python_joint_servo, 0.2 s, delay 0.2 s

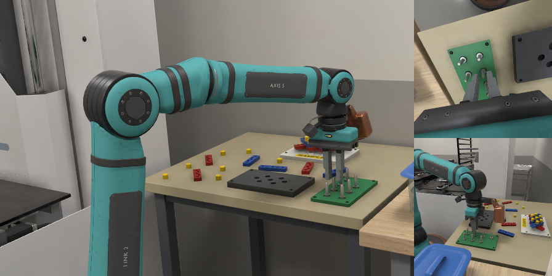R joints 8 3 97 0 79 -20, 682 -90 50, 0 0 -100, -21 98 0, 18. Camera -495 -1001 549, 63 74 -25, 74 -66 -8
arm.servo_j([0.144, 0.055, 1.699, 0.002, 1.386, -0.356])
arm.gripper.move(0.018)

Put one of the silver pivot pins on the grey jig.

arm.servo_j([0.143, 0.056, 1.713, 0.002, 1.369, -0.355])
